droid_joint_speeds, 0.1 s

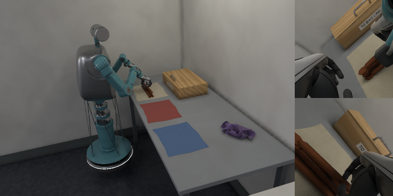R joints 33 -1 -54 98 -13 -96 47, 456 8 37, 0 -12 -99, 100 2 0, 4, tips 17 33 107, 18 59 108, 6 45 64. L joints 10 11 -19 141 -3 -107 24, 389 182 113, 0 0 -100, -100 -7 0, 17, tips 17 -24 106, 17 -69 107, 7 -43 74. Torso joints 311. Base. Camera -16 -2028 963, 20 87 -44, 96 -26 -8

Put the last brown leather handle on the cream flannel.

[0.06, 0.00, -0.07, -0.09, 0.01, -0.04, 0.18, 1.00, 0.000, 0.000, 0.000, 0.000, 0.000, 0.000, 0.000, 0.000, 0.000, 0.01, 0.00, 0.00, 0.00, 0.00, -0.01, 0.00, 0.83, 0.000, 0.000, 0.000, 0.000, 0.000, 0.000, 0.000, 0.000, 0.000, -0.003, 0.000, 0.000, 0.00]
